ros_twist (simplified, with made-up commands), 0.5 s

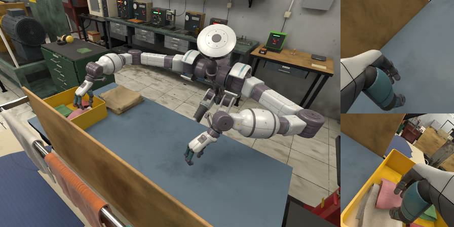R 842 -567 100, 7 0 -100, 100 -1 7, 37, tips 21 29 153, 30 87 155, 6 87 155. L 732 236 78, -1 0 -100, -94 34 0, 39, tips 22 -28 153, 30 -88 155, 5 -88 155. Base. Camera 1312 462 825, -65 -45 -61, -60 80 5

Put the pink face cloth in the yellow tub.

right_twist: {linear: {x: 0.009, y: 0.000, z: 0.150}, angular: {x: 0.00, y: 0.00, z: 0.00}}
right_gripper: {position: 0.041}
right_thumb: {thumb_x: 0.000, thumb_y: -0.004, thumb_z: 0.000}
right_index: {index_x: 0.000, index_y: 0.006, index_z: 0.000}
right_middle: {middle_x: 0.000, middle_y: 0.005, middle_z: 0.000}
left_twist: {linear: {x: 0.000, y: 0.000, z: 0.000}, angular: {x: 0.00, y: 0.00, z: 0.00}}
left_gripper: {position: 0.039}
left_thumb: {thumb_x: 0.000, thumb_y: 0.000, thumb_z: 0.000}
left_index: {index_x: 0.000, index_y: 0.000, index_z: 0.000}
left_middle: {middle_x: 0.000, middle_y: 0.000, middle_z: 0.000}
cmd_vel: {linear: {x: 0.000, y: 0.000}, angular: {z: 0.000}}
